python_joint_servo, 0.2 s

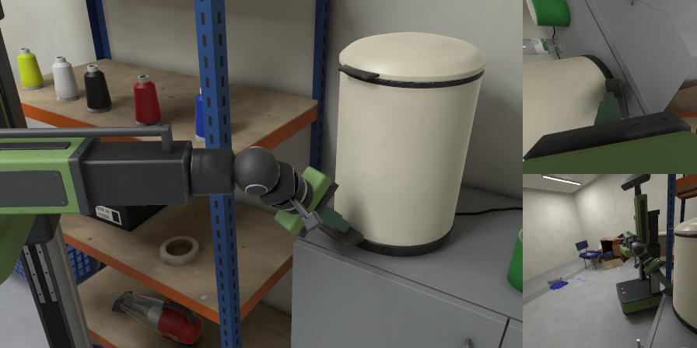R joints -79 126 31 -52 45, 99 809 865, -29 68 -67, 26 -62 -74, 0. Torso joints 538. Camera 788 528 1369, -87 16 -47, 19 98 -2
arm.servo_j([-1.379, 0.126, 0.549, -0.910, 0.785])
arm.gripper.move(0.000)
torso.move(0.538)

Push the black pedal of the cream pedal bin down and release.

arm.servo_j([-1.387, 0.134, 0.502, -0.941, 0.819])
